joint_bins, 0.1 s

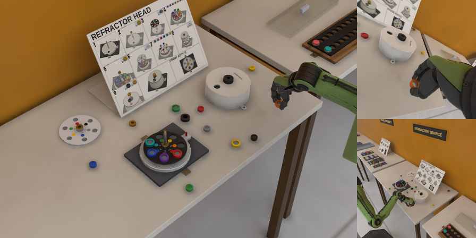R joints -6 28 113 -80 51, 435 -348 59, 1 0 -100, 76 -65 1, 22, tips 15 26 124, 23 63 125, 7 63 125, -10 40 59. Torso joints 827. Base. Camera -6 959 1286, 39 -60 -70, -83 -55 1

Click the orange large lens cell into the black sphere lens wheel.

135 122 129 124 117 18 128 128 128 128 128 128 128 128 128 128 128 128 128 128 128 128
